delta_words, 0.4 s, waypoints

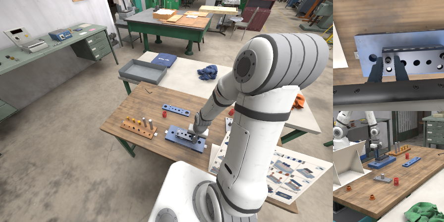R 183 681 309, 0 100 -1, -93 1 36, 21. Base. Camera 766, 0 78 62, 100 0 0

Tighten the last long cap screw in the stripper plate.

R right 1 ccw 4 close 21 B500500500
